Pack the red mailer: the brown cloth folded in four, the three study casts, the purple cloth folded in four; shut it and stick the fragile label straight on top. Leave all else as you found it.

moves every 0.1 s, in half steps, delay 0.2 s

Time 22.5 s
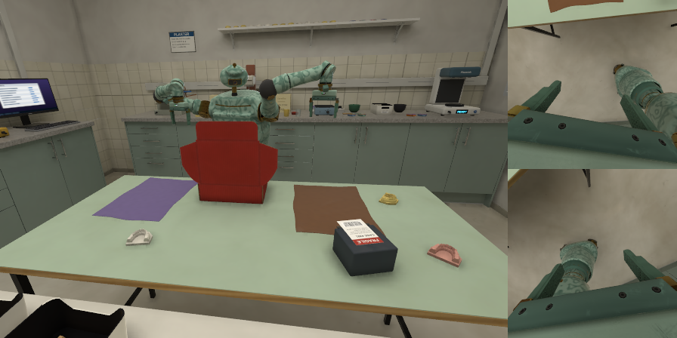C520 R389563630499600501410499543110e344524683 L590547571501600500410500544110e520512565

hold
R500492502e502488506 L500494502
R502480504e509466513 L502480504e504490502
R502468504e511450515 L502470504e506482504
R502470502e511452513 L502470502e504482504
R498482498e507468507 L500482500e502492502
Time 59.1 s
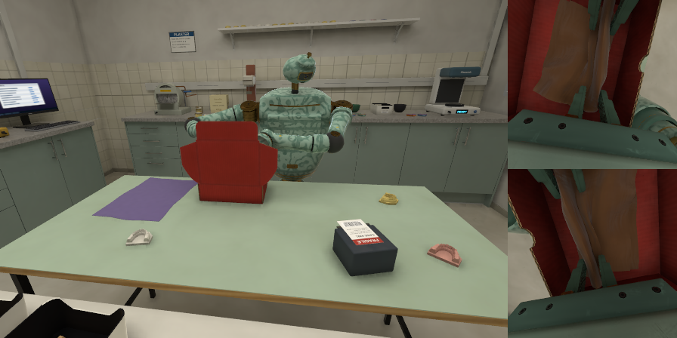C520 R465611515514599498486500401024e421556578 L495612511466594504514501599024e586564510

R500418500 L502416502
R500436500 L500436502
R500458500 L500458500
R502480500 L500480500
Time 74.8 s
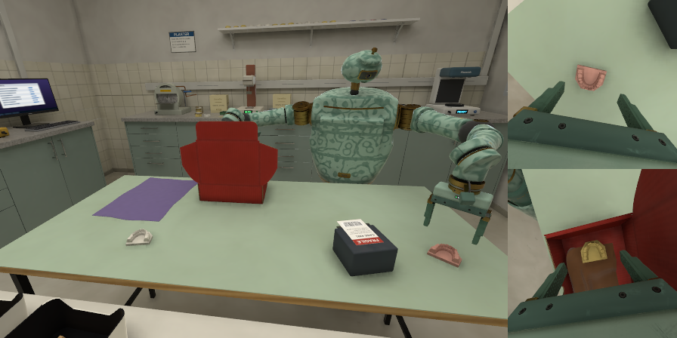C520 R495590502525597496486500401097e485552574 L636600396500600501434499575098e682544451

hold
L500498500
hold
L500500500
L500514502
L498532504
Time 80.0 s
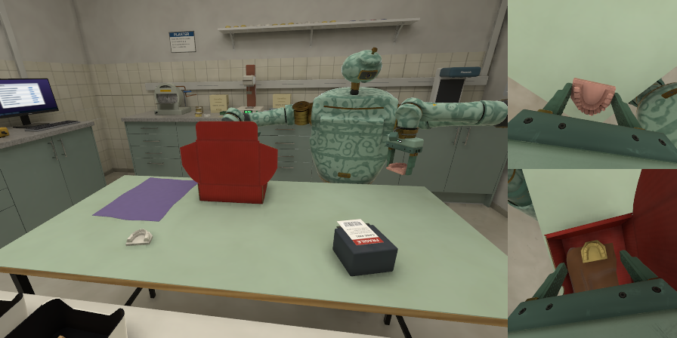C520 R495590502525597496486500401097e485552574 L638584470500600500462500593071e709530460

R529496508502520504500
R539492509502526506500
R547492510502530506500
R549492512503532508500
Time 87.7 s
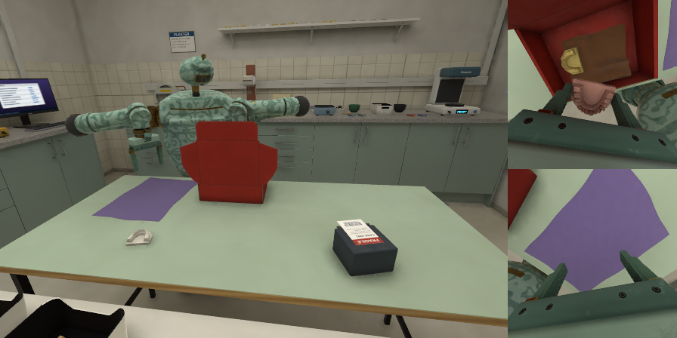C520 R389585498501600499435500424097e319541509 L487584515500600500421500561071e554530541

R526518396489534493500
R526516396489534493500e544526472
R525510394487534493500
R525508394488534495500
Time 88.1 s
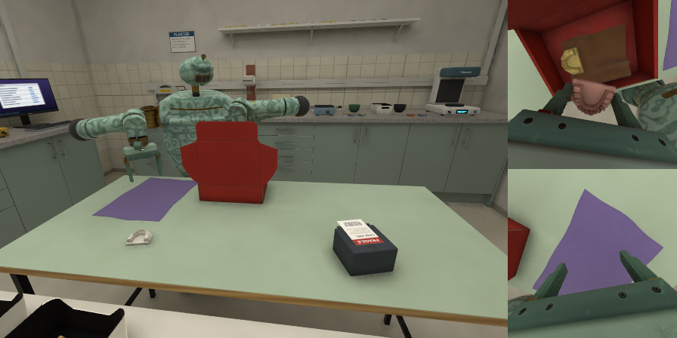C520 R395589475505600493417500444097e325545504 L487584515500600500421500561071e554530541

R525510394488536495500
R528514395488534497500
R526522398488532497500
R524528400490528497500
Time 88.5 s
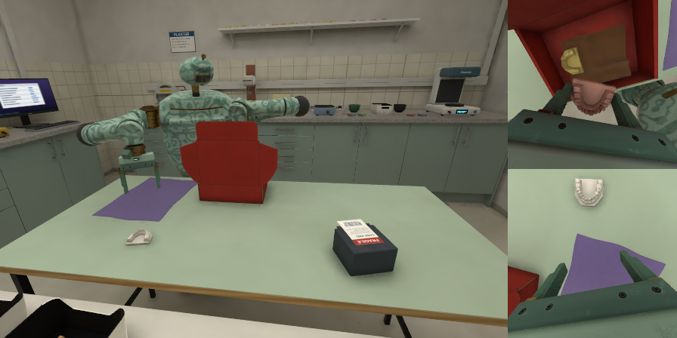C520 R400592452506599484406500466097e336549498 L487584515500600500421500561071e554530541

R522532404490522499500
R521530414492516499500
R517524436494510498500
R511514459494506500500
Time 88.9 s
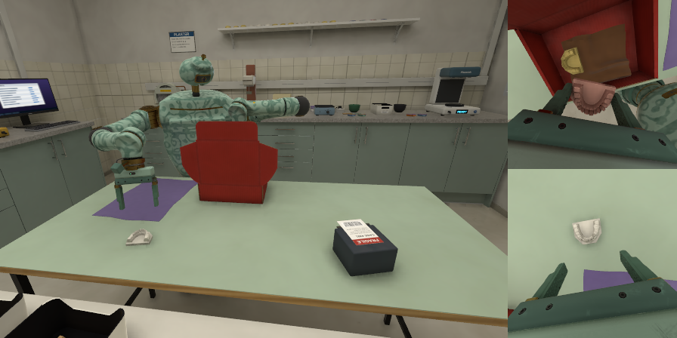C520 R406598431503597477401500486097e352552493 L487584515500600500421500561071e554530541

R504506480
hold
hold
hold
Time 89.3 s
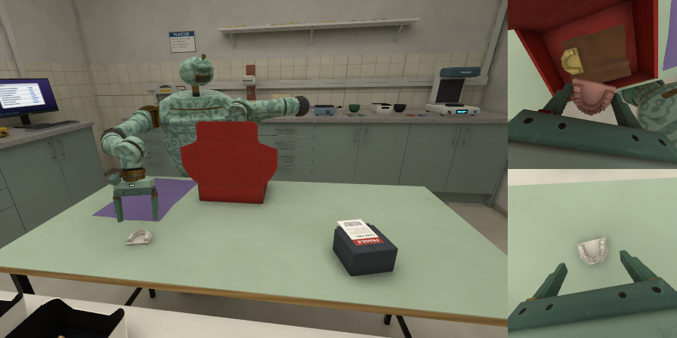C520 R408602421502597475400500491097e363553492 L487584515500600500421500561071e554530541

R500514496
R501532492500502500500
R501550488
R501558486
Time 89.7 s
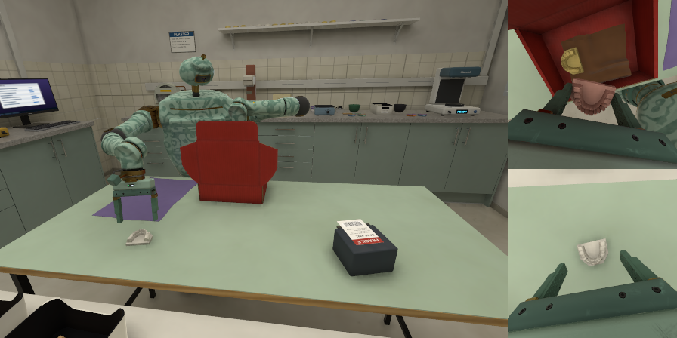C520 R408603420502597474400500491097e363553492 L487584515500600500421500561071e554530541

R501554488
R501542490
R502528494
R500516496
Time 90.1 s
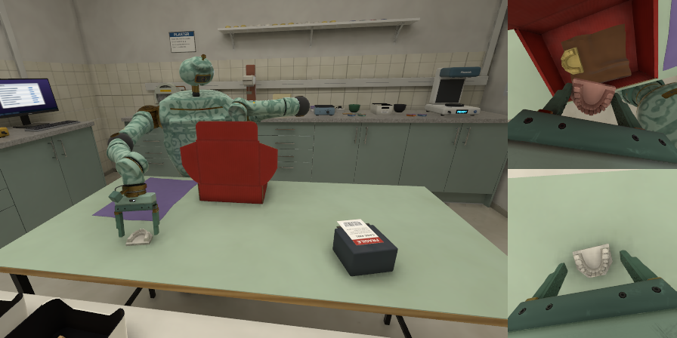C520 R408614417502597475400500492097e369558492 L487584515500600500421500561071e554530541

hold
hold
hold
hold
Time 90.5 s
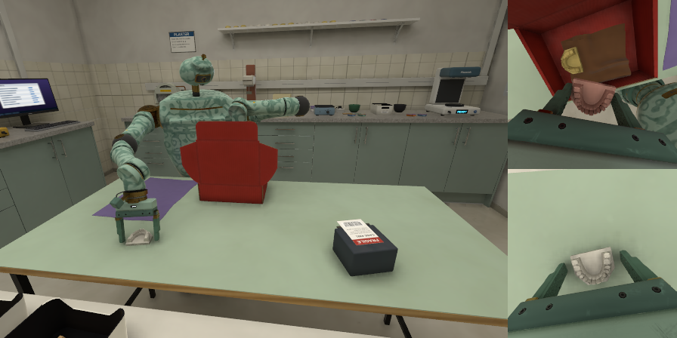C520 R409618416501597474400499492097e372559493 L487583515500600500421500561071e554530541

R500502500500500498493
R500498498
R500496500
R502496500500498498493
hold
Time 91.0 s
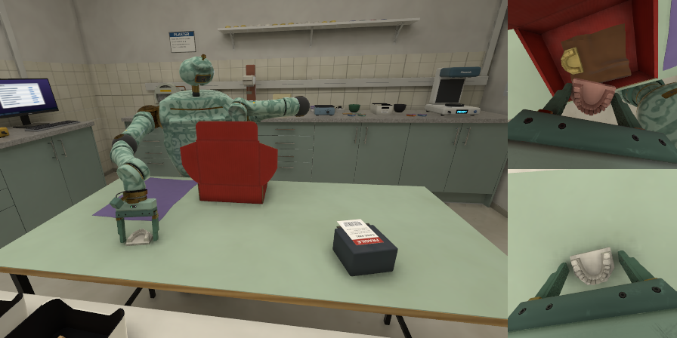C520 R408618416501597474400499493090e371559492 L487584515500600500421500561071e554530541

R500498502500500500493
hold
R500498500500500500493
R500498500
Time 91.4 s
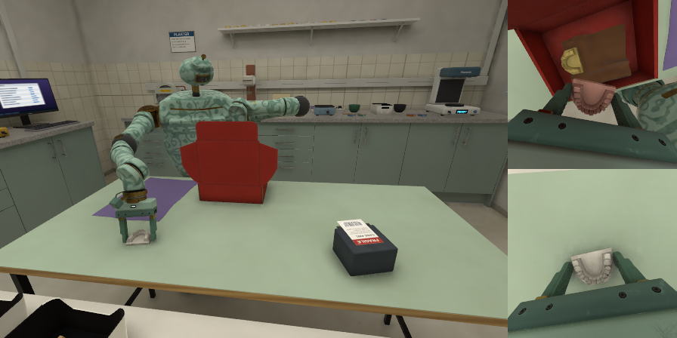C520 R409617416502597475400500492076e371559492 L487584515500600500421500561071e554530541

R500498500500500500493
hold
hold
hold
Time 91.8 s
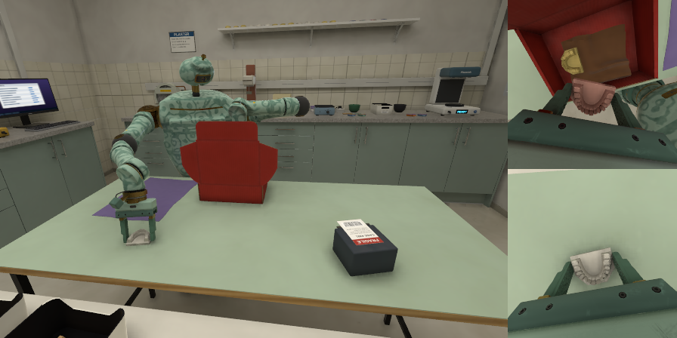C520 R409617416502597475400500492071e372559492 L487584515500600500421500561071e554530541

hold
R498498504
hold
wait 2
R502488500
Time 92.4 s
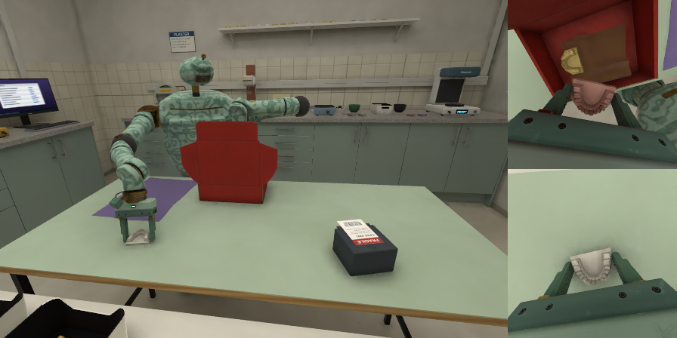C520 R408617416501597475400499492071e371559492 L487584515500600500421500561071e554530541

R500474502
R498452506500498498500
R497436512500496500500
R492424527502492500500
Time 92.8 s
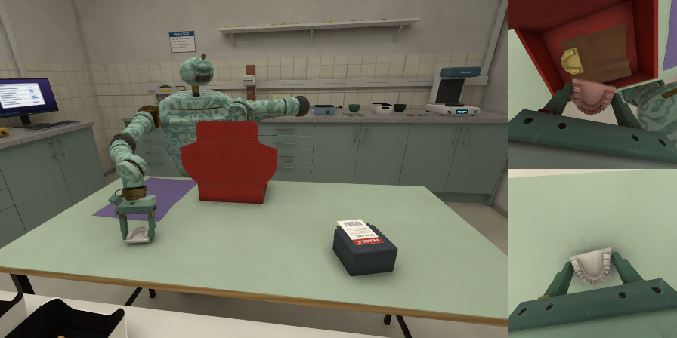C520 R409615416502597475400500492071e370558492 L487584515500600500421500561071e554530541

R490422547504486500500
R483430566508480501500e428472506
R480440580510476501500
R477460592510472503500
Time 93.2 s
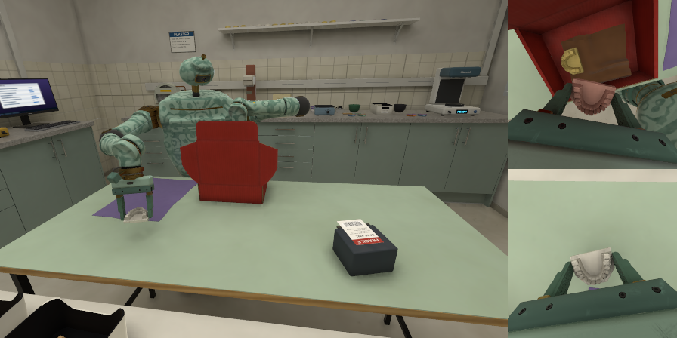C520 R407600422503597475401500486071e361554492 L487584515500600500421500561071e554530541

R476476600510468503500
R475490606512466503500
R475498608512466505500
R475500610512466505500
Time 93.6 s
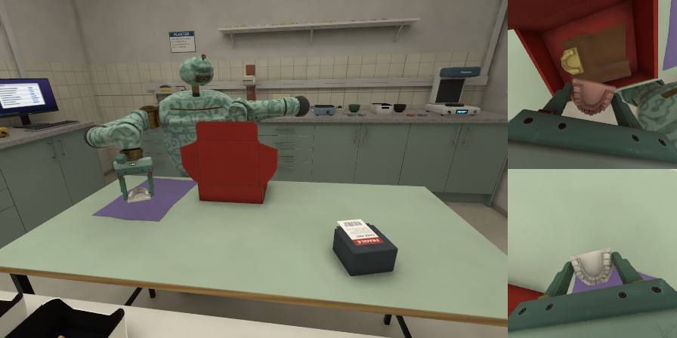C520 R402591443506598483407500464071e344550495 L487584515500600500421500561071e554530541

R475498610513466507500
R475494608511466507500
R475488608511468507500
R475482608511470507500
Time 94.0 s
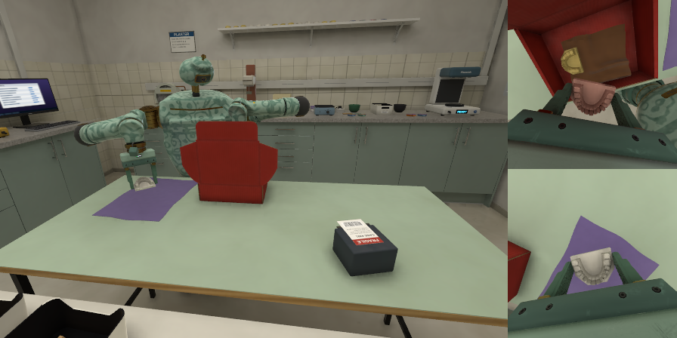C520 R397591466505599491419499442071e331549501 L487584515500600500421500561071e554530541

R475478606509472507500
R476476600506476505500
R479476592506482504500e472478522
R484482570506490504500e481486516
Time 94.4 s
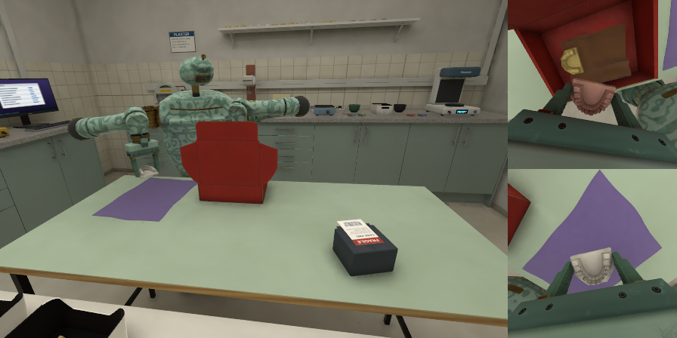C520 R391587488502600497433499426071e322544506 L487584515500600500421500561071e554530541

R490488547504494502500
R496494524
R499498508
hold
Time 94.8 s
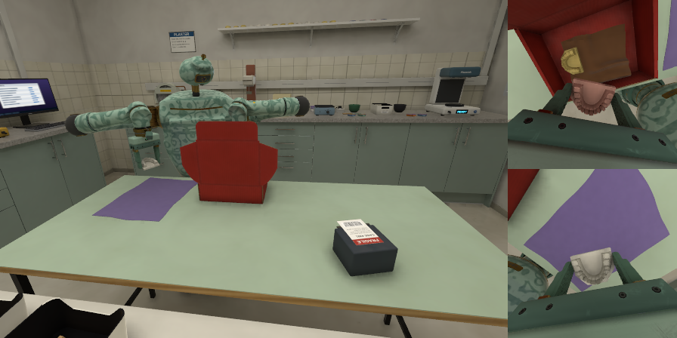C520 R388584500500600500438500421071e318541510 L487584515500600500421500561071e554530541

hold
hold
hold
B496501495
B484502482
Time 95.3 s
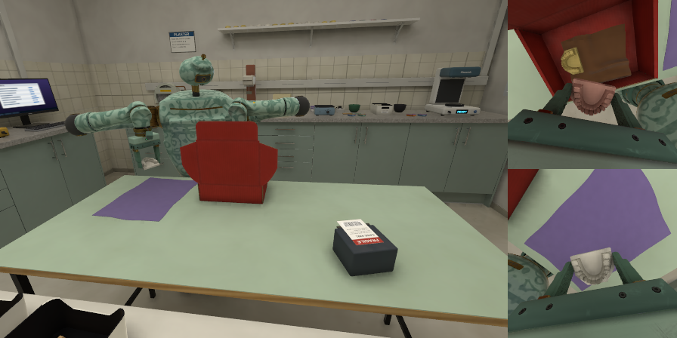C520 R388584501500600500439500421071e317540510 L487584515500600500421500561071e554530541

B468505464
R497496508498500500500 B455508449
B449511440
B450510442
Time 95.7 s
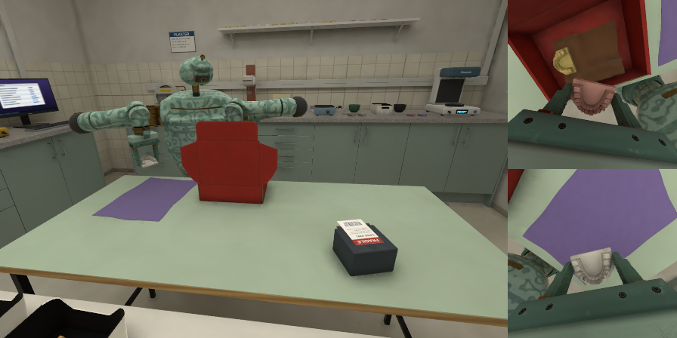C520 R381584513500600501433501426071e313540522 L481584519500600501426499567071e551530542

B459508452
B473504468
B488501486
hold
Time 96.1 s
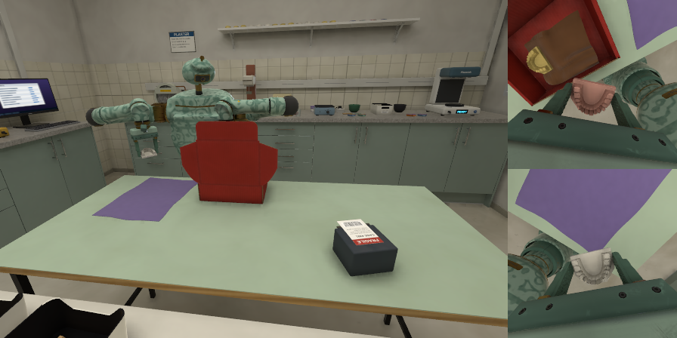C520 R370584542500600499422500437071e304541563 L470583533500600500437500578071e542530542

hold
hold
R500496504
hold
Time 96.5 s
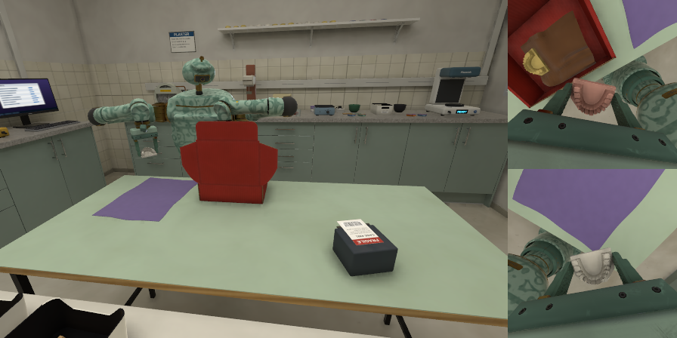C520 R370584543500600500421500438071e303541569 L469584533500600500438500578071e540530543

hold
hold
hold
R514498497500496500500 L512498499
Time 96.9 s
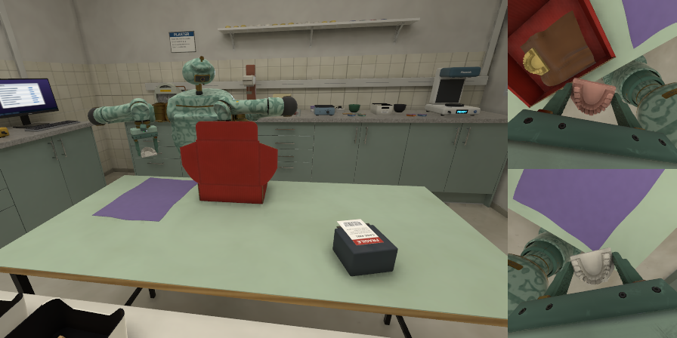C520 R370584543500600500422500438071e303540569 L469584533500600500438500578071e540530543

R531500489498492498500 L528498496
R557500481496486496500 L552500492
R578502474494480495500 L571500488
R594502468494476495500 L585498483
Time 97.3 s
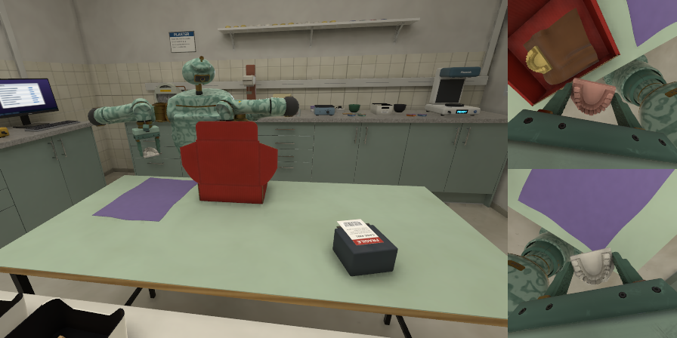C520 R374584542501600499424500435071e305540566 L473584532500600500438500578071e543530545

R600502466493476493500e577522432 L591498483
R602504466493474493500e581528437 L587500485
R602506468493474491500e580528447 L579500486
R602504466493474491500e582528453 L559498489
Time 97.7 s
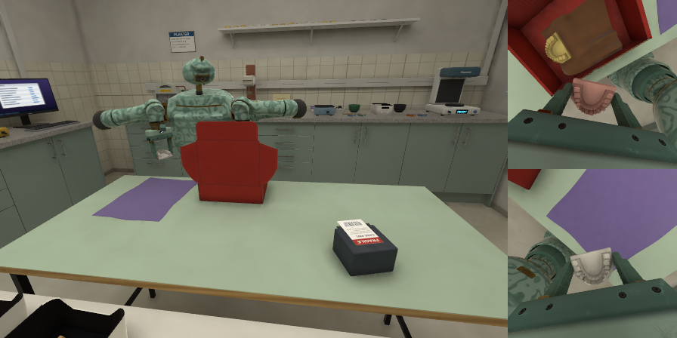C520 R391585536504600496435500424071e319543552 L488584529499600500438499578071e554535559

R602504466495474490500e585532461 L536498495
R601506464495474490500e588532467 L516498497
R599504464493474491500e588532475
R599506464493474491500e589534481 L500500502
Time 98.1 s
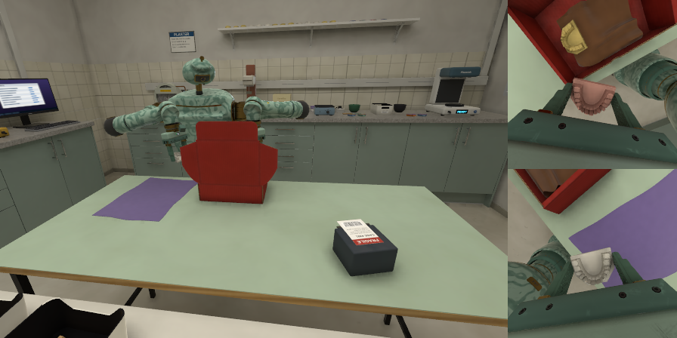C520 R415586527512599494453501412071e337549542 L502584527500600500438499578071e559537569

R599506464495476490500e591532487
R599504462497476490500e592530493
R597504458495476490500e594526498
R595506454495480492500e597520504
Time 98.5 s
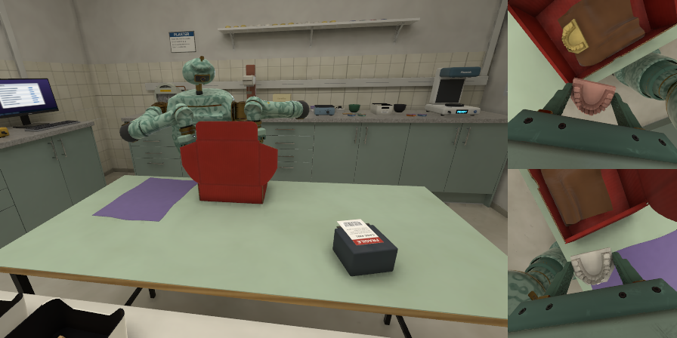C520 R437588519519598495470501405071e357555537 L502584527500600500438500578071e560537569

R591508455497484492500
R579522459498488494500
R562538467496492496500
R536562479
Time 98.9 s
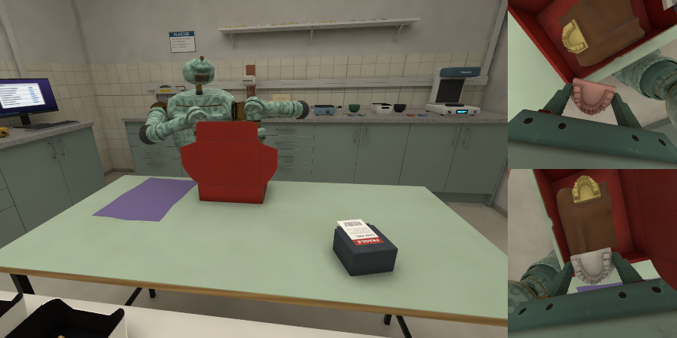C520 R457589510524597497484501401071e378559538 L502584527500600500438500578071e560538569

R515580491
R504582498
R500570498
R498550498
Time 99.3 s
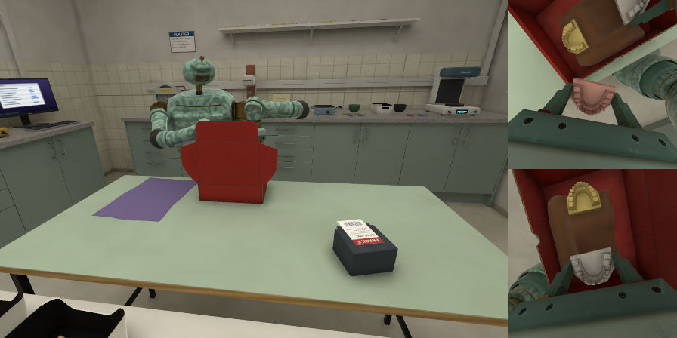C520 R464604506525597497487500401071e388564541 L502584527500600500438500578071e560538569

R498536500
R498522502
R498512502
hold
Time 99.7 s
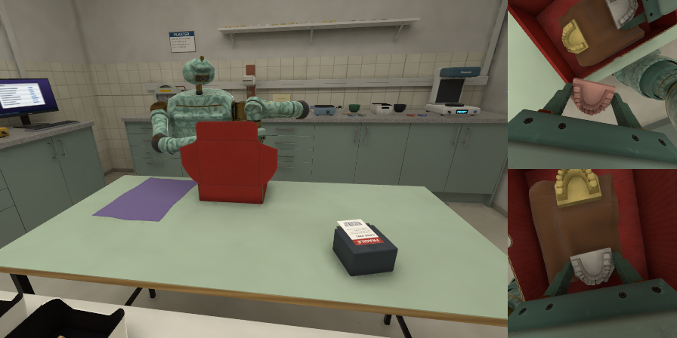C520 R464614506525597496486500401071e388571544 L502584527500600500438500578071e560538569

hold
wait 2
R500498500500500500526
hold
hold
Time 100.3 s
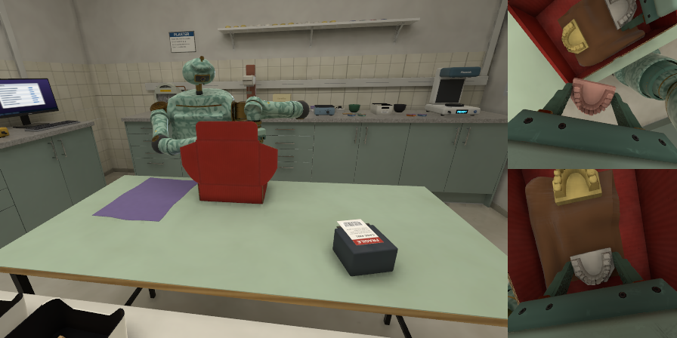C520 R464615506525597496486500401071e388572544 L502584527500600500438500578071e560538569

hold
R500492502 L498498498500502500500
R500478502 L494500495500506500500
R500454500 L485502487500514500500
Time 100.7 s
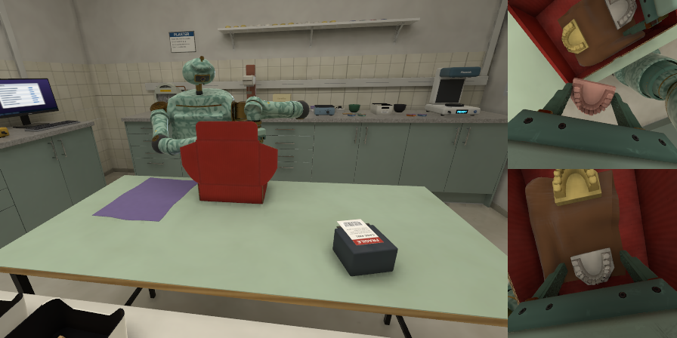C520 R464615506525597496486500401097e388572544 L502584527500600500438500578071e560538569

R498428500 L476506480498524500500
R494412504 L470506474498532500500
R487410507500504500500 L466508471500534500500
R467424517502510502500 L463506469500536500500
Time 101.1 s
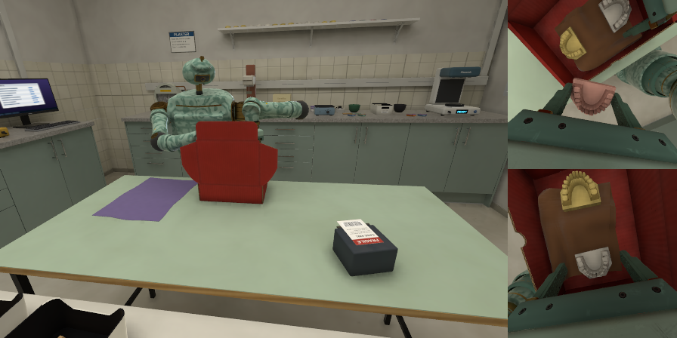C520 R464606506525597496486500401097e388567542 L499585524500600500447500585071e558537565

R442450529502520506500 L463508467498538500500
R421472539503526508500 L463506469498536500500
R409486545505530508500 L463506469500536500500
R399492544505532508500 L463508467498536500500
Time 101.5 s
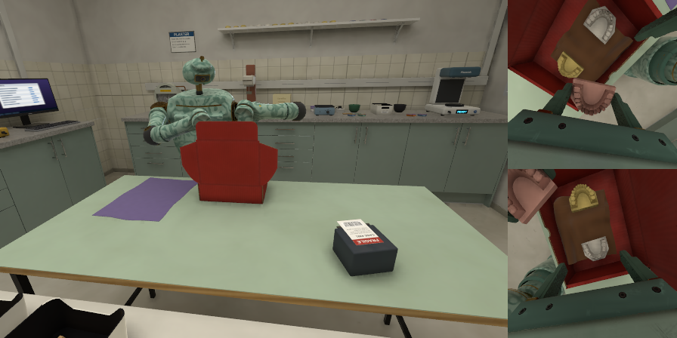C520 R457590509524597494478500402097e380559538 L492587517500600500471500596071e552537556

R395496537507534509500e402478500 L463508467498536500500
R392496529507534509500e406476508 L463516467500532500500
R391496521507534509500e407472514 L463530467500528500500
R389494515507534507500e405470520 L470554474498520500500
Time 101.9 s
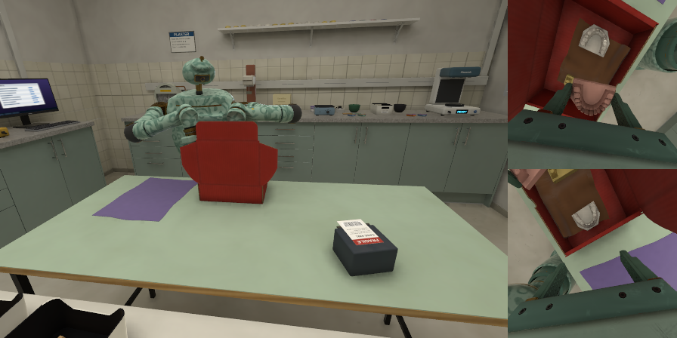C520 R437588518517598491456500410097e360555537 L484589510500600500498500600071e546539547

R389494513507534507500e408470526 L483578483498510500500
R389494513509534507500e410472533 L493586493
R389494513509534507500e413474541 L498578500
R387494513509532507500e416478547 L500562504
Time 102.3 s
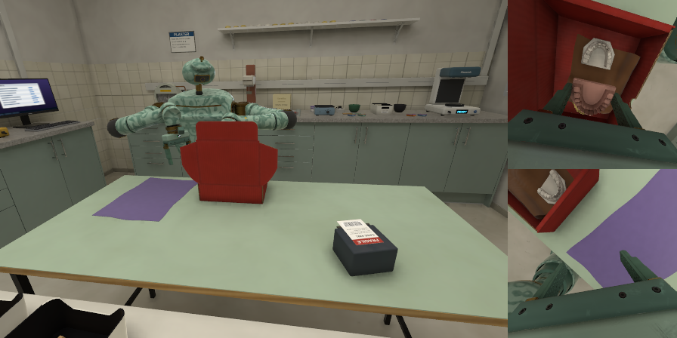C520 R413587521510599492435500424097e339549541 L478600504500600500513500599071e540546541

R387494511507532507500 L500546502
R389496511506530505500 L502530500
R389496511506526505500 L502516500
R391496513506522504500 L500508502
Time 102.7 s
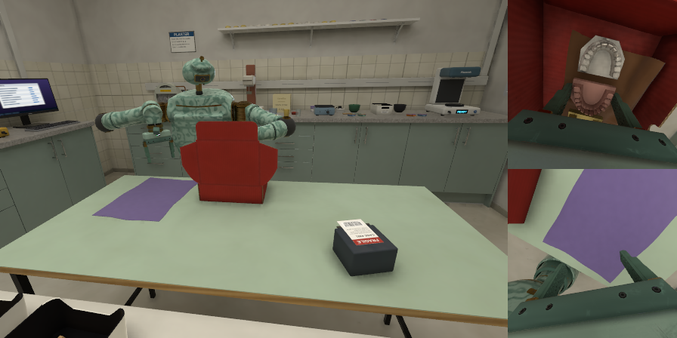C520 R390585524504600495419500441097e321544551 L478614504500600500513500599071e539553541

R397494510506520504500
R414496509504516504500e454500556 L500500502
R440498505502510504500e471504538
R466498505502506502500
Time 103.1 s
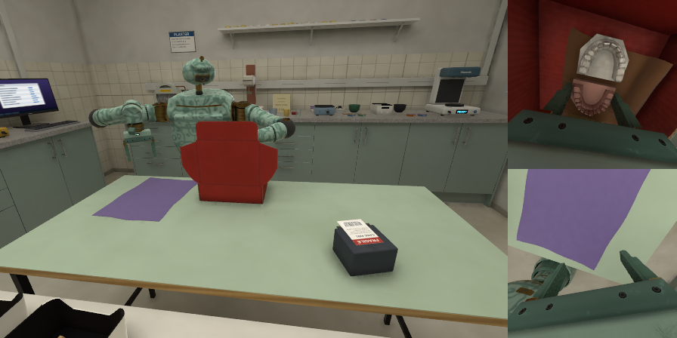C520 R370584526502600498411500454097e306542565 L478617504500600500513500599071e539554541

R484498501
hold
R500500500
hold
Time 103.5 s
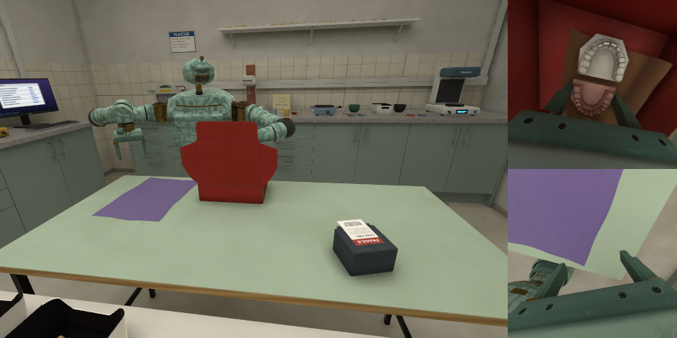C520 R359584527500600500408500461097e302542570 L478616504500600500513500599071e539554541

hold
R500502498500496500493 L500500502500500500526
R501506492498490500500 L500498502
R503512486498480498500 L500486500
R502518480496472498493 L500470500
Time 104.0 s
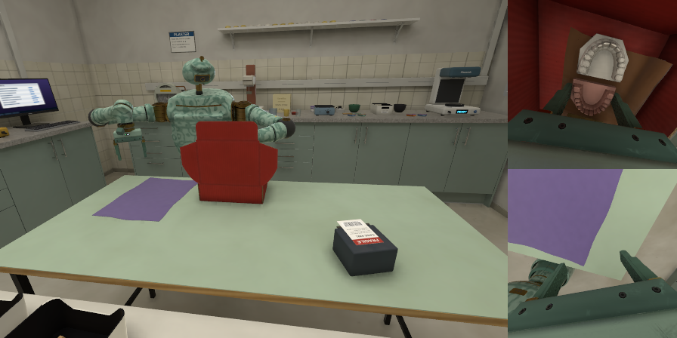C520 R358584527500600500408500460097e302542570 L478617504500600500513500599083e539554541

R502522476496468498500 L500446502
R504522474496466496493 L500424502
R504522474496466496500 L496410500
R504522472494466496493 L488412501500500496500
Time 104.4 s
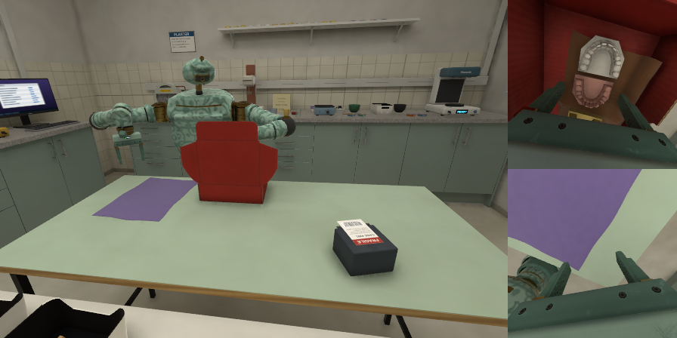C520 R359588522501600498418500443083e304547568 L478610504500600500513500599097e539551541

R504524472494464496500 L468434503499500490500
R502524474496464496493 L446460504499500484500
R502524474496466496500 L422482504498502478500
R502522472496466494493e513536493 L408496505496502474500
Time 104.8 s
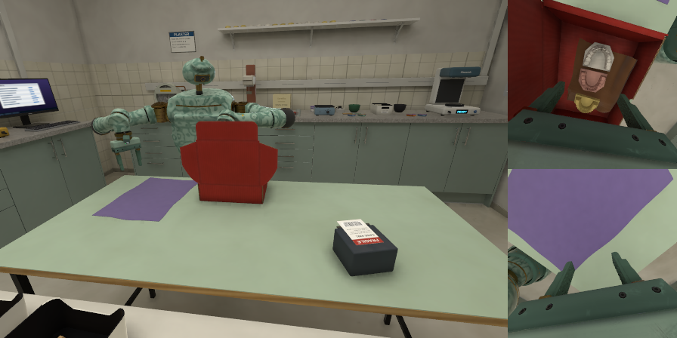C520 R360593516505600496435500424069e306553567 L475593504503600499513500599097e536541538

R502524472496464494500e515538493 L402502506496502476500
R504524472498466496495 L400500504497502482500
R504526470498468496500 L398498506499504490500
R504528470498470496500 L398500506500504496500
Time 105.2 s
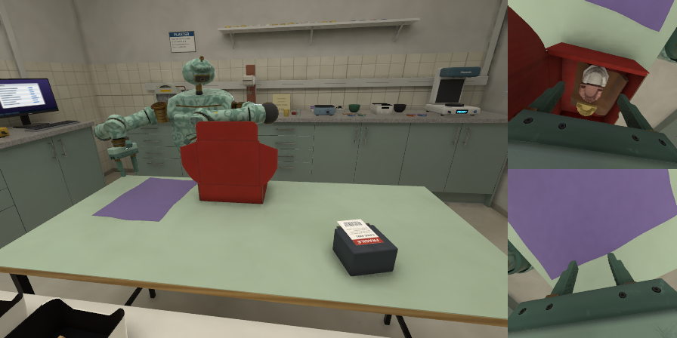C520 R360598510510599496457501410055e309560565 L456591504521598497514500599097e514534526

R504524474496478496500 L398504502500504500500
R504518480498486498500 L399510494500504502500
R501508488498492500500 L406522482
L415534471498504502500
